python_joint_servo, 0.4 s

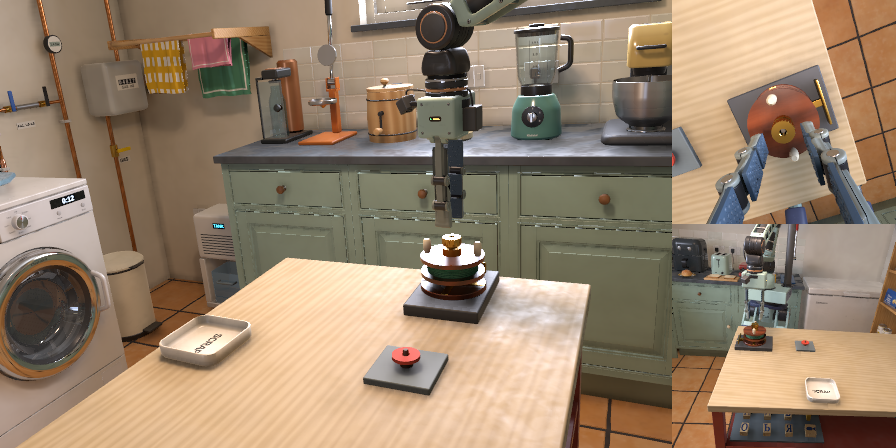R joints -28 36 -25 82 16 65 173, 579 114 155, 1 1 -100, 14 -99 0, 42. Torso joints 326. Base. Camera 119 920 431, 63 -72 -30, -77 -63 -9
arm.servo_j([-0.491, 0.630, -0.433, 1.438, 0.282, 1.127, 3.011])
arm.gripper.move(0.042)
torso.move(0.326)
base.move(0.000, 0.000, 0.000)

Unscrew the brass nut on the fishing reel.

arm.servo_j([-0.651, 0.718, -0.678, 1.483, 0.486, 1.104, 2.999])
